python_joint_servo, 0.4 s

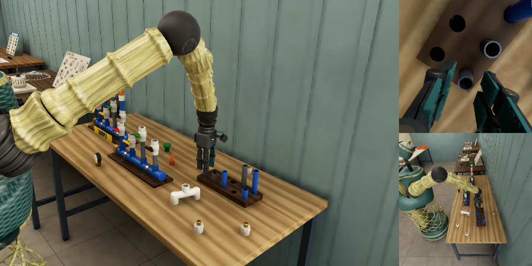R joints 130 29 17 98 -48 -45 108, 776 -322 81, 1 0 -100, -99 -16 -1, 36. Torso joints 537. Base. Camera -257 -1084 720, 74 57 -36, 62 -78 3
arm.servo_j([2.270, 0.503, 0.305, 1.707, -0.844, -0.779, 1.893])
arm.gripper.move(0.036)
torso.move(0.537)
base.move(0.000, 0.000, 0.000)

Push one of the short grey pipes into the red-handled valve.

arm.servo_j([2.222, 0.496, 0.300, 1.700, -0.863, -0.734, 1.905])
